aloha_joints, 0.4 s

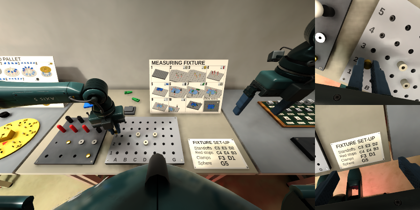R joints 113 75 -88 125 -71 106 -127, 332 -306 242, 0 0 -100, 0 -100 0, 110. L joints 96 51 -103 125 -91 81 -91, 360 181 84, 0 0 -100, 26 -97 0, 14. Torso joints 396. Base. Head 0 44. Camera 111 0 478, 72 0 -69, 0 -100 0
[1.684, 0.894, -1.805, 2.187, -1.596, 1.415, -1.594, 0.13, 1.973, 1.302, -1.541, 2.177, -1.242, 1.849, -2.221, 1.00, 0.396, 0.000, 0.000, 0.000, 0.000, 0.767]

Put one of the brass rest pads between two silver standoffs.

[1.656, 0.549, -1.762, 2.047, -1.574, 1.405, -1.389, 0.00, 1.976, 1.301, -1.539, 2.174, -1.238, 1.852, -2.220, 1.00, 0.395, 0.000, 0.000, 0.000, 0.000, 0.767]
